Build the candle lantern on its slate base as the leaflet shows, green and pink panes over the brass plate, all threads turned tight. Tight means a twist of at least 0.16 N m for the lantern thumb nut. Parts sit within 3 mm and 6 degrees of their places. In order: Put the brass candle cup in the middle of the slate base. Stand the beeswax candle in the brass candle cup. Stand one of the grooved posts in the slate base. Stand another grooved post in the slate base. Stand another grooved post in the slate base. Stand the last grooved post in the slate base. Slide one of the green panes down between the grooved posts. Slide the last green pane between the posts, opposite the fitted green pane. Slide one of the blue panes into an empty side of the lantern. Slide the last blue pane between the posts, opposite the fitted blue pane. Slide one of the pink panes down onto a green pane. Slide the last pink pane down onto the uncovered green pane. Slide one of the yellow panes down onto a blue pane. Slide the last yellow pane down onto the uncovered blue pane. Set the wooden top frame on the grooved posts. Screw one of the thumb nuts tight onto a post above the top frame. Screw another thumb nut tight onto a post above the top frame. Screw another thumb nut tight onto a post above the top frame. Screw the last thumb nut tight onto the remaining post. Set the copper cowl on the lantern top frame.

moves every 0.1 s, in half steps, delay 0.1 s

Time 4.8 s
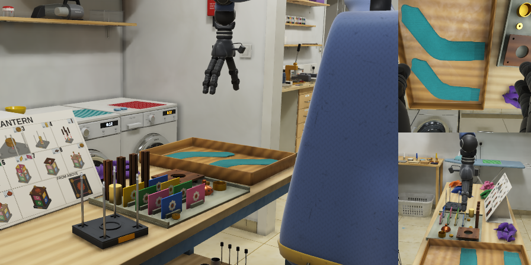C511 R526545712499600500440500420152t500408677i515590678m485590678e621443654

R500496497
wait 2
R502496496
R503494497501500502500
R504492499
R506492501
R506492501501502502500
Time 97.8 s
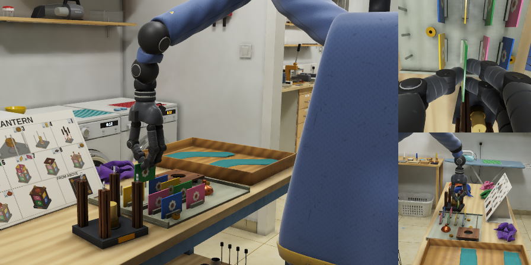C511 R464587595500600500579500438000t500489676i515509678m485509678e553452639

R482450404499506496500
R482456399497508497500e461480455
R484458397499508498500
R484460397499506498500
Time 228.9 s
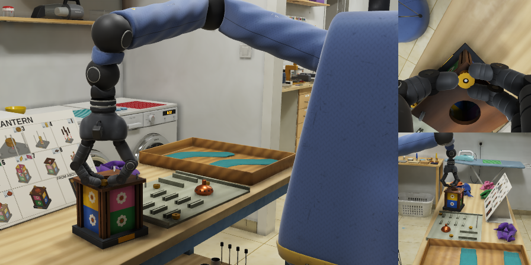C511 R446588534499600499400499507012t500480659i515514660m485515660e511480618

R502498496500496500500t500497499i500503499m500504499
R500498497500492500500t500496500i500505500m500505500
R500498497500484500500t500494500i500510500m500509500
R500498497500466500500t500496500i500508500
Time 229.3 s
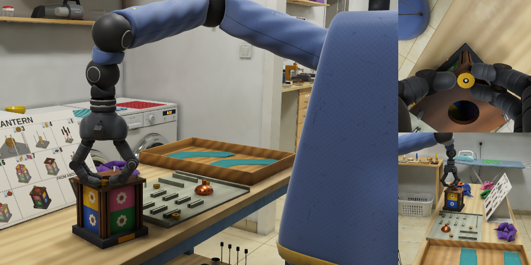C511 R446588534499600499400499503020t500477658i515519660m485519660e512477617

R500498497500446500500t500498500i500504500m500504500e502486493
R500498497500424500500i500501500
R502498499501410502500e505474491
R500498500500402500500
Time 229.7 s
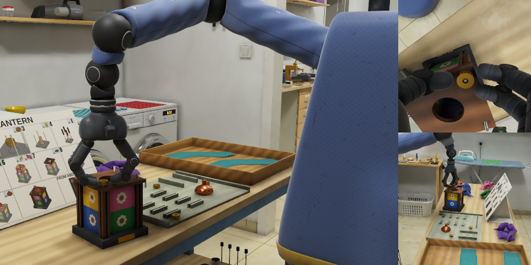C511 R446588534499600499408499460029t500474658i515525660m485525660e512474616

R500498500500400500500e506470488
R499498498500400500500
R500498497501400502500
R499498498500400500500e506472485
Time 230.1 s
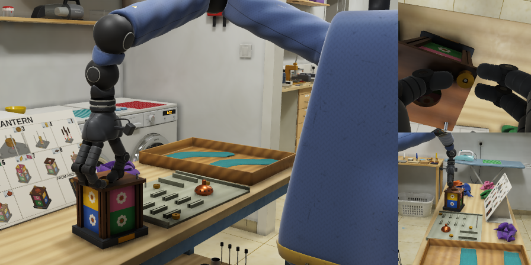C511 R446588534499600499458499409029t500474658i515525660m485525660e514468614

R499498498500400500500
R499498498500398500500e506468479
R500498497500398500500
R500498497500396500500
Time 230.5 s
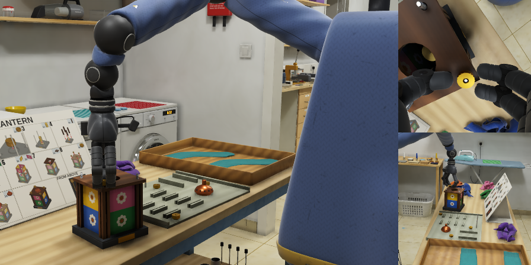C511 R446588534500600499520499402029t500474658i515525660m485525660e515461610

R500498497501396502500e505466478
R499498496501396502500
R499496496500396500500e506464472
R501498494500396500500
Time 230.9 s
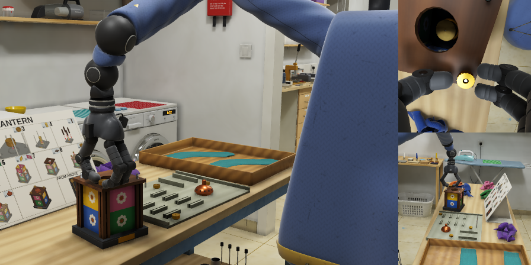C511 R445588534499600500587500450029t500474658i515525660m485525660e516454605

R500496497500394500500e507466471
R500498497500396500500
R499498496500396500500e508468468
R502498496498396501500
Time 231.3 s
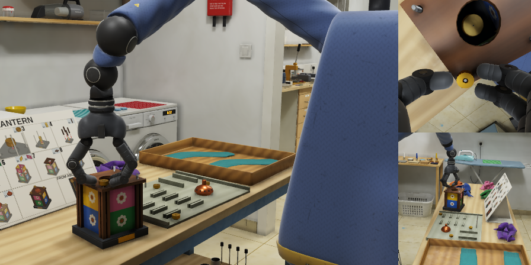C511 R445588534500600500597500523029t500474658i515525660m485525660e518446598

R502496496500394500500e508466465
R502496496500394500500
R502498496500396500500e506468459
R503500497500396500500
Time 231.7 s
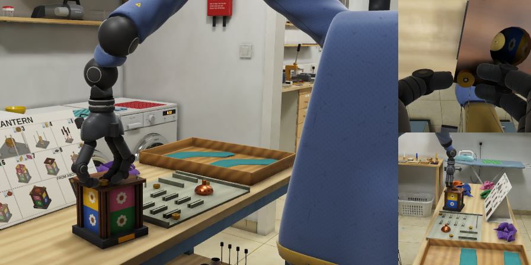C511 R445588533500600500554500584029t500474658i515525660m485525660e520439590

R502496499498396501500
R503498497500396500500e507472461
R502498499500394500500
R502498496500396500500e505474452
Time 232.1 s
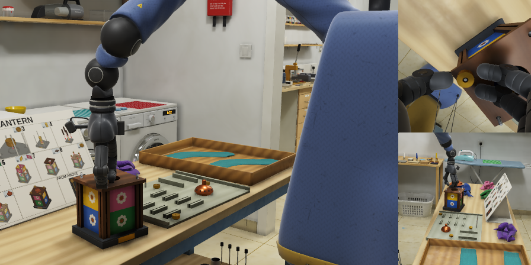C511 R446588533499600500481500598029t500474658i515525660m485525660e521432582

R502498499500396500500
R503496500500396500500
R502498499500410500500e506482459
R500498500498450501500
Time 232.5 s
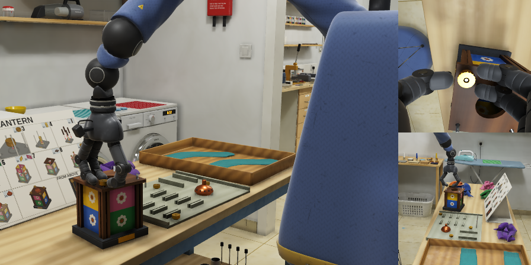C511 R446588534499600500419500559029t500474658i515525660m485525660e523426571

hold
hold
R500498497500500500500
hold
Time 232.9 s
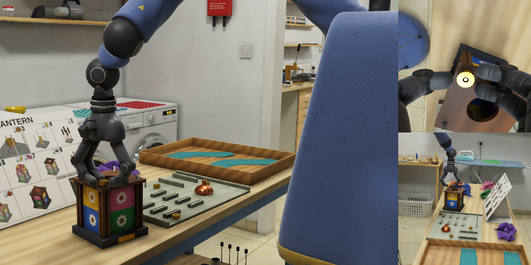C511 R446588534499600499412500548029t500474658i515525660m485525660e524425569

hold
hold
Rt500503500i500498500m500497500
R500498497500502500500t500506500i500495500m500495500
Rt500505500m500495500
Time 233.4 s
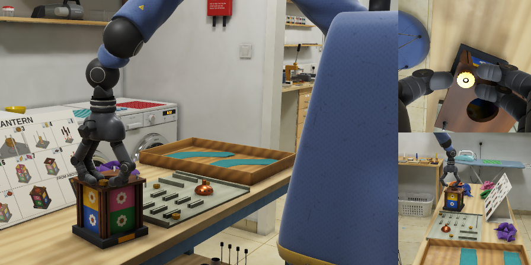C511 R446588534499600499412500547028t500474658i515524660m485524660e524425569

Rt500504500i500495500m500495500
R500496497500502500500i500495500m500495500
Rt500503500i500495500m500495500e494512518
R500498497500504500500t500497500i500495500m500495500e491516528
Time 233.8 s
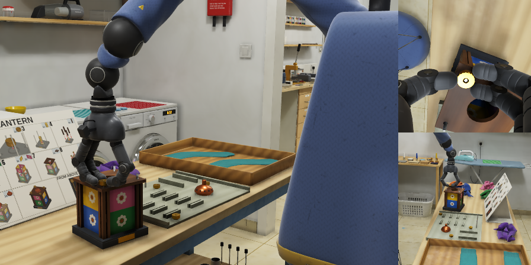C511 R446588534499600499413500548016t500479659i515518660m485518660e524425569

R502500499500508500500i500495500m500499500e491518530
R502500499502518499500t500501499i500500499m500499499e492516525
R502498496502532499500t500506498i500498499m500497498
R502498496500552500500t500508496i500497497m500495497
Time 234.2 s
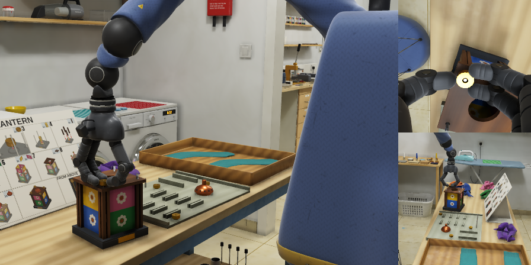C511 R446588534499600499416500554015t500478659i515514660m485516660e523427574

R502498496500570500500t500507497i500496498
R500498497500588500500i500495497m500494497
R500498497502598499500i500495498e487530538
R500498497500602500500t500506498i500494498m500494498
